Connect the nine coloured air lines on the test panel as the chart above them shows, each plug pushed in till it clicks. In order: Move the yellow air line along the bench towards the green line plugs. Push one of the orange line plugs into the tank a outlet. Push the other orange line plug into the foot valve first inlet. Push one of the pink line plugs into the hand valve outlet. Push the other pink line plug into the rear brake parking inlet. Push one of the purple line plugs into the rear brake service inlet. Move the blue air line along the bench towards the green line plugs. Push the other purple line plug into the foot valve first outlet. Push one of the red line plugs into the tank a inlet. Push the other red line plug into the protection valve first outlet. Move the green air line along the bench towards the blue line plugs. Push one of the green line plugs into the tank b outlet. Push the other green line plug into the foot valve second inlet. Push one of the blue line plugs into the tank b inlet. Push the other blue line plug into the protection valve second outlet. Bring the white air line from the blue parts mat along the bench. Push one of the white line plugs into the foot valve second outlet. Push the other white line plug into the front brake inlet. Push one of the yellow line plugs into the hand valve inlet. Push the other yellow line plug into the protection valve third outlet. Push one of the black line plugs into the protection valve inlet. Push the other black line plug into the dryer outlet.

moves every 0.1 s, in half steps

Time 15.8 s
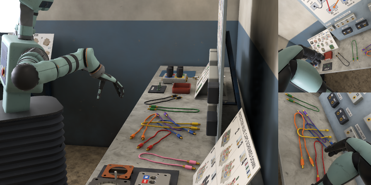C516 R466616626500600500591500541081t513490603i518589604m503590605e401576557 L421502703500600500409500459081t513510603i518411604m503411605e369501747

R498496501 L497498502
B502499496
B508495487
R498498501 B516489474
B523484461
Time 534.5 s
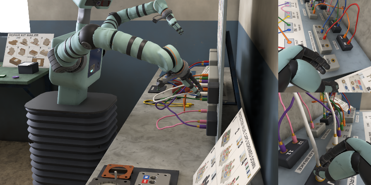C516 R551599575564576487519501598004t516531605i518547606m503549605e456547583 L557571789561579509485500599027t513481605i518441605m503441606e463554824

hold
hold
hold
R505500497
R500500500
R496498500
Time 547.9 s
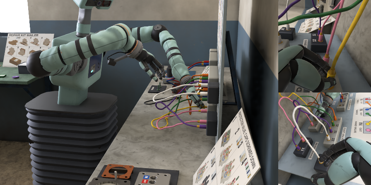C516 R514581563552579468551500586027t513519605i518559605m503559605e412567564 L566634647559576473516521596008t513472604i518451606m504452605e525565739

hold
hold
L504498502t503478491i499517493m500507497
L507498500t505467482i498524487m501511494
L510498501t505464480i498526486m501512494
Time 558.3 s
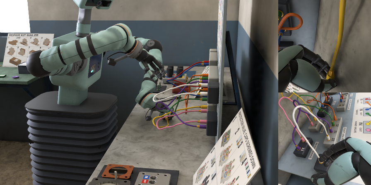C516 R514581563552579468551500586027t513519605i518559605m503559605e412567564 L532664688507579561401513495012t512475605i518450606m504452606e516581714

Lt502484495i500511496m500503498
Lt502480493i499514494m500505497
Lm500506497
L497498502i499514495
hold
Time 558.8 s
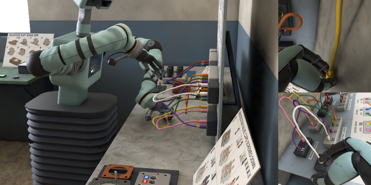C516 R514581563552579468551500586027t513519605i518559605m503559605e412567564 L532664688507579561401513495008t512473604i517451606m503452605e516581714

Lt502485495i500512496m500505498
Lt502483494i499513495m500506498
Lt502482493
Li499514494m501506497
L499496503t502487496i500510496m501504498
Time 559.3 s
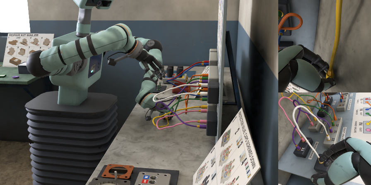C516 R514581563552579468551500586027t513519605i518559605m503559605e412567564 L532664688507579561401513495008t512473604i518451606m503452605e516581714

L498484504
L493470504
L484464505
L474464506
L463466508t502485495
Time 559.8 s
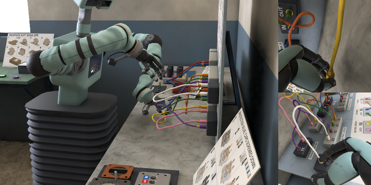C516 R514581563552579468551500586027t513519605i518559605m503559605e412567564 L529657689507579561401513495009t512473604i519452605m504452605e516573713

L457472509500500500500t502484495i498511496m500505498
L464480510t503482494i498512495e493484492
L475486508t503481493m500506497
L482482506t502484495i499511496m500505498
L489472502t502487496i499510496m500504498
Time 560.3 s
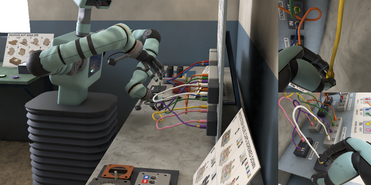C516 R514581564552579468551500586027t513519605i518559605m503559605e412567564 L520651690507579561401513496008t512473604i518451606m503452605e514567711

L492450495500502500500
L497430490500506500500e495450508
L504422484501520502500t502486495e501450521
L516422479501536502500t502484494i499512495e509458534
L525424480502548503500t502482494i499513495m501505498e524476556
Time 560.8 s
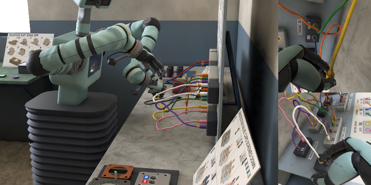C516 R514581563553579468551500586027t513519605i518559605m503559605e412566564 L522634686516579559401512511008t512473604i517451606m503453605e514554716

L534430482502554503500t502481493
L542432484502556503500
L546434487504558502500i500514494
L550436494504558502500
L554438501503558501500
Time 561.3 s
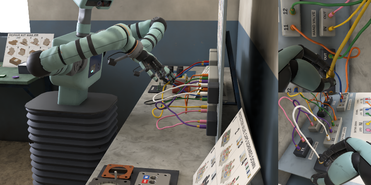C516 R514581563553579468551500586027t513519605i518559605m503559605e412567564 L536614681544579543424506565008t512473604i518452606m504452605e523556741

L557440510503558501500
L561444517503558501500
L564450525503558501500
L566456533503560501500
L567466539503560501500
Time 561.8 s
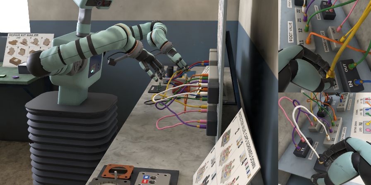C516 R514581564553579468551500586027t513519605i518559605m503559605e412567564 L553601686560578517470502595008t512473604i519452605m504452605e523563772

L569474543502558499500
L566484537502558499500
L560492527502556499500
L545494513499542498500
L528496504499526498500
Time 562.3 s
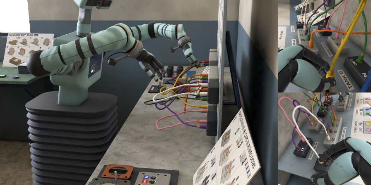C516 R514581564552579468551500586027t513519605i518559605m503559605e412567564 L569598691562578490516500599008t512473604i519452605m504452605e518566786

L513498502499512498500
Lt501484494i498512495m500504498
Lt501487496i498510496m500503498
Li499510496
Lm500503499
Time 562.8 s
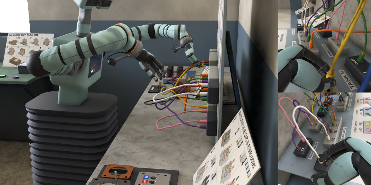C516 R514581564552579468551500586027t513519605i518559605m503559605e412567564 L570598691562577487519500598009t512473604i517451606m504452604e519567785

hold
hold
L507500500503502505500
L516500500504502511500
L516498500503502510500
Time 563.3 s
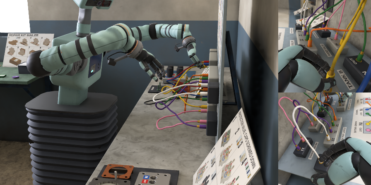C516 R514581563552579468551500586027t513519605i518559605m503559605e412567564 L572599691558581489520499598009t512473604i518451606m504452605e520567783

L510498501
L507498500
L507496500
Lt500486495i499511496
Lt500484494i499512495m500504498
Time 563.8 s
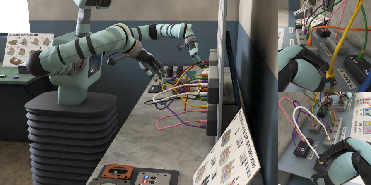C516 R513581564553579468551500586027t513519605i518559605m503559605e412567564 L574598690557581489521499598009t513473604i518451606m504453605e521568781

Lt500482494i499513495
Lt500482493i499514494m500505498
hold
L502500503i498514494
L496500505
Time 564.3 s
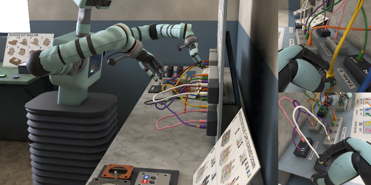C516 R513581564553579468551500586027t513519605i518559605m503559605e412567564 L574599690557581489521499598008t513472604i519451606m504452605e521568781

L491500505
L487498505t500485495i498512495m500504498
L485496506t500488497i498511496
hold
Lt501487496m500503499
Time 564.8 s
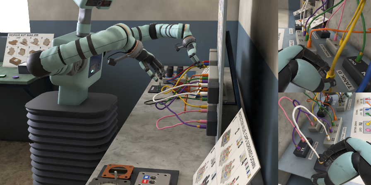C516 R514581564553579468551500586027t513519605i518559605m503559605e412567564 L572599691558581489521499598009t512473605i517451606m504453605e520567783

hold
hold
hold
L497496502
hold
hold
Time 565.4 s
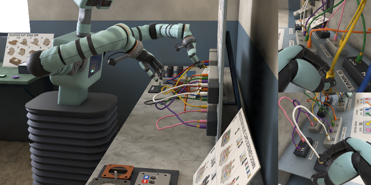C516 R514581563552579468551500586027t513519605i518559605m503559605e412567564 L571599691557581489521499598009t512473604i517451606m503452605e520567783

hold
hold
L501498502497500499500
L504498502496502498500
L504496502
L505496501
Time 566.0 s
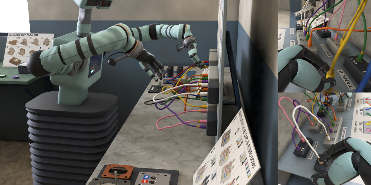C516 R514581564552579468551500586027t513519605i518559605m503559605e412567564 L573599691558580487521500598009t512473604i517451606m503452605e520568783

L507496500
L507496500
L505496501
hold
Lt499485495i500512495
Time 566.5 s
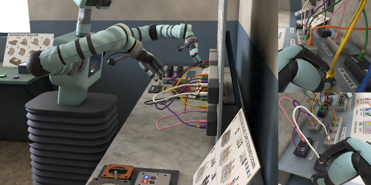C516 R513581564553579468551500586027t513519605i518559605m503559605e412567564 L574599690558580487522500598009t513473604i517451606m503452605e520569782

Lt500483494i500513495m500504499
Lt500478491i499517493m501506498
L504498502t503467483i498524487m501510495
L508498502t504464480i498526485m501511494
L510498501i498527485m500512494
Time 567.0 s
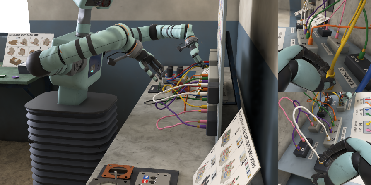C516 R513581564553579468551500586027t513519605i518559605m503559605e412567564 L575599690558580487522500598007t512472604i518451606m504452605e521569781

L513500502t504464480i498527485e501498495
L513500502
L514500503
L514502503
L515502502m501513493
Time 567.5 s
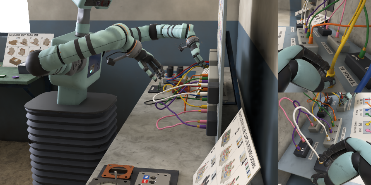C516 R513580564553579468551500586027t513519605i518559605m503559605e412567564 L576598690558580487522500598007t513471604i519451606m503452605e521568780

L516502504
L515502505
L511500507
L512500509
Lt503465480i497528484m503514493
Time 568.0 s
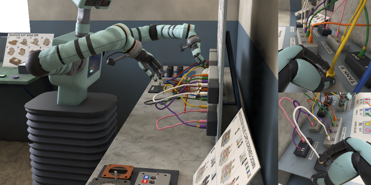C516 R513581563553579468551500586027t513519605i518559605m503559605e412567564 L577599690558580486522501598007t513471604i519451606m501452605e521569780

hold
Lt505465479i497527485m504513493
hold
L513502506
L509502507t504466480m498516491
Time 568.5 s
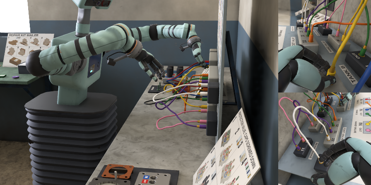C516 R513581563553579468551500586027t513519605i518559605m503559605e412566564 L577598690558580486522501598007t515470603i519450606m508451606e521569780

L503502505
L499502503
L497500502
L494500501
L493498500
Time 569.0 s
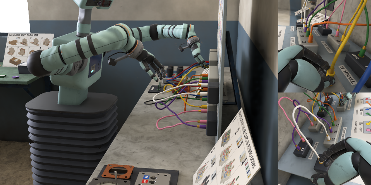C516 R514581564552579468551500586027t513519605i518559605m503559605e412567564 L577599690558580487521500598007t513470603i519450606m503451605e521568781

L494498501
Lm501515492
hold
L497496502
Lt506465480i497526486m496517491
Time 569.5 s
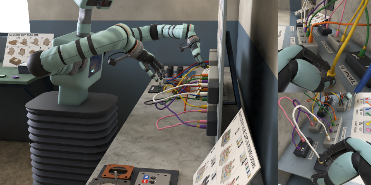C516 R514581563552579468551500586027t513519605i518559605m503559605e412567564 L577599690558580487521500598007t513471604i519451606m508452605e521568781

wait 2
Lm499515492
Lt506466481i497525487
Lt503482493i499513495m500507497
Lt500501500i499500500m501500500
Li500499500m501499500
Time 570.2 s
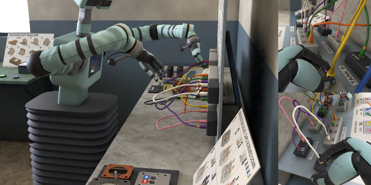C516 R514581563552579468551500586027t513519605i518559605m503559605e412567564 L577598690558580487521500598008t513472604i519450606m504452605e521568781

Lt500501500i500499500m500498500
Lt500501500i500498500m500498500
Lt500502500i500497500m500496500
Lt500508500i499491499m500491500
Li499493499m499492500
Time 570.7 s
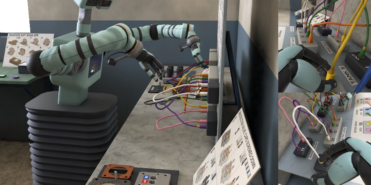C516 R514581564552579468551500586027t513519605i518559605m503559605e412567564 L577598690558580487521500598021t513478604i518443606m505444606e521568781

Lt500505500
Li500499500
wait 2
L494492506
L488482512
L476470530
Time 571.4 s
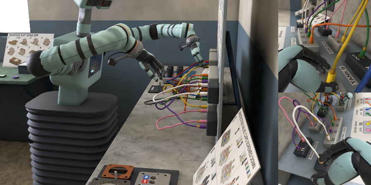C516 R514581563552579468551500586027t513519605i518559605m503559605e412567564 L576598691558580487521500598028t512481604i518441606m504441606e520567782

L463456552499498498500
L459458571497494499500
L460472586498488501500
L465492593498484501500
L470508595498482501500
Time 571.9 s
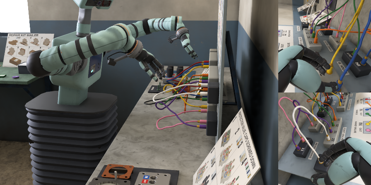C516 R514581564553579468551500586027t513519605i518559605m503559605e412567564 L567589708560579490515502599028t512481604i518441606m504441606e508562800

L475522594497480502500
L478532592496480500500
L480540588497480499500
L483546585498480501500
L483552582498482501500
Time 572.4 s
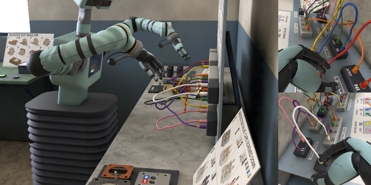C516 R514581564553579468551500586027t513519605i518559605m503559605e412567564 L560600735561579499494506600028t512481604i518441606m504441606e489561816

L486558578497482499500
L487562575497480499500
L487564573497480499500
L488568570497480499500
L488570565497480499500
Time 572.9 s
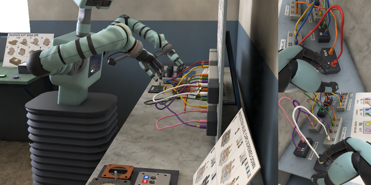C516 R514581564552579468551500586027t513519605i518559605m503559605e412567564 L557618756561579508476509597028t512481604i518441606m504441606e476558822

L489574560499480498500
L490578557499480498500
L489580553499480498500
L489582548498480497500
L491578540498482497500
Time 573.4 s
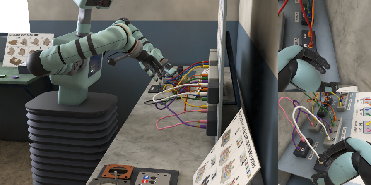C516 R514581564552579468551500586027t513519605i518559605m503559605e412567564 L554640772560578518458511590028t512481604i518441606m504441606e475564824

L494572529499486498500
L494556517499492498500
L495536508
L498518504500498500500
hold
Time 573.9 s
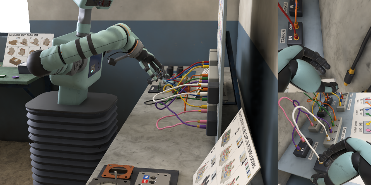C516 R514581564552579468551500586027t513519605i518559605m503559605e412567564 L554654776559578521452513587028t512481604i518441606m504441606e476574825

hold
hold
hold
L499512503502502499500
L500526504502504499500
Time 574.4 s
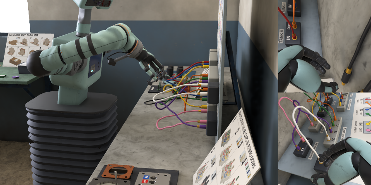C516 R514581564552579468551500586027t513519605i518559605m503559605e412567564 L554656776559578521453512587028t512481604i518441606m504441606e477575825

L500530504501504497500
L499528503e504524500
L496524500500502500500
L497518499
L497510499
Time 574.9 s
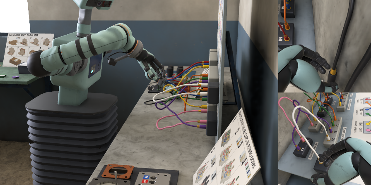C516 R514581564552579468551500586027t513519605i518559605m503559605e413567564 L554663776560577520455512588028t512481604i518441606m504441606e477582825

L498506501
hold
hold
hold
Lt502498501i500504500m500504500
Lt501496501i500506500m500506500
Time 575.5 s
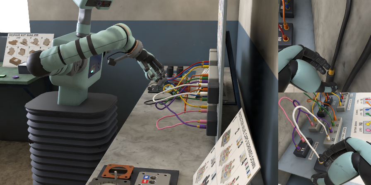C516 R514581564552579468551500586027t513519605i518559605m503559605e413567564 L554664776560577521455512588025t511480604i518443606m504443606e478583825

Li500506500
Lt501494500i500506500m500506500
Lt501494500i500507500m500506500
Lt501494500i500508500m500506500
Lt501494500i500509499m500506499
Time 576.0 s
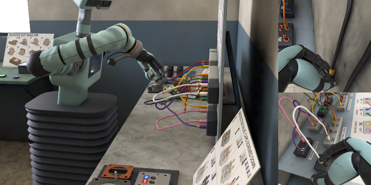C516 R514581564552579468551500586027t513519605i518559605m503559605e412567564 L554664776561577520455512588012t512474605i518448607m504451606e478583825

L498500504t501499500i500509499m500502500
Lt501491497i499509497m500503498
Lt502484494i499512495m500504498
Lt502478491i499515493m500506497
hold
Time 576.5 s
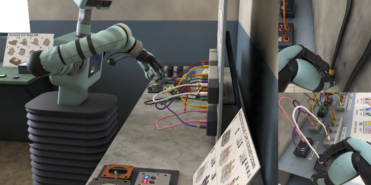C516 R514581564552579468551500586027t513519605i518559605m503559605e413567564 L554664776561577520455512588008t512472604i518451606m503452605e477583825

Lt502480492
Lt503481493
hold
hold
L497488502
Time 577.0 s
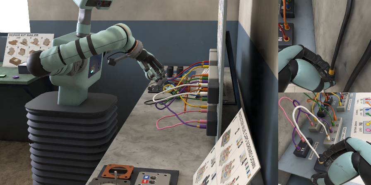C516 R514581564552579468551500586027t513519605i518559605m503559605e413567564 L554664776560577520455512588008t512472604i519451606m503452606e477583825

L497470499
L500438493500504500500t503484494i498513494
L501414486499508498500t503486496i498511496m500505498
L501402478499516498500t503485495i498512495
L503400473497522499500t503483494i498513495m501505497
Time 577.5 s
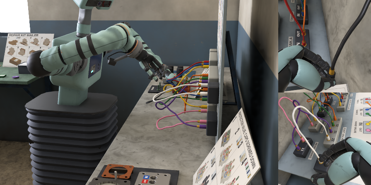C516 R514581564552579468551500586027t513519605i518559605m503559605e412567564 L555644772562577515463513592008t512472605i518451606m503453605e475569824

L505400469496524498500t503481493i498514494m501505497
L506406466495524499500t503480492i499515494
L505434474497518499500i499515494
L503462482497512499500
L503474486498508501500t502484494i498513495m500505498
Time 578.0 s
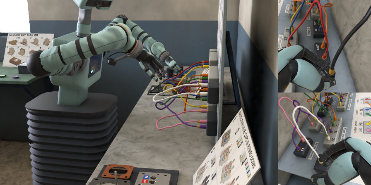C516 R514581564552579468551500586027t513519605i518559605m503559605e412567564 L556626765564577502478516596008t512472604i517451606m504452605e473558823

L501476490500506500500t502486496i499512496
L500474488500506500500m500504499
L500474488500506500500
L500474488500506500500t502485495
L501470483500508500500
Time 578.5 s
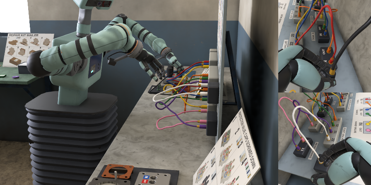C516 R514581564552579468551500586027t513519605i518559605m503559605e412567564 L557620761564576498484516597008t512473605i517451606m503453605e472557822

L507448465497514499500e511500496
L513428448496522500500e524500493
L521420429496528500500e542510489
L528426423497528499500
L538444424497524499500t502484494i500513495m500504498
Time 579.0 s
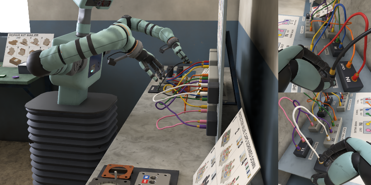C516 R514581564552579468551500586027t513519605i518559605m503559605e412567564 L563603744562576482505518598008t512473605i517451606m503453606e481559820

L550458428496524500500t502482493i499514494m500505497
L560474444496522500500t502480492i499515493
L559486463497516499500i499515494
L543492479
L525496492
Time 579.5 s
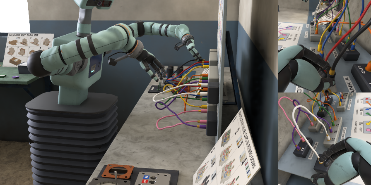C516 R514581564552579468551500586027t513519605i518559605m503559605e412567564 L577599732558577472519521596007t511472604i520451606m503452605e499567810

L509496499499500498500
Lt503487496i497511496m501505498
hold
hold
hold
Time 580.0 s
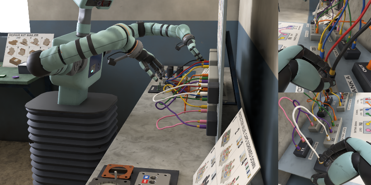C516 R514581564552579468551500586027t513519605i518559605m503559605e412567564 L578599732558576472519521596008t512472604i518451606m504452605e500567809

hold
hold
hold
hold
hold
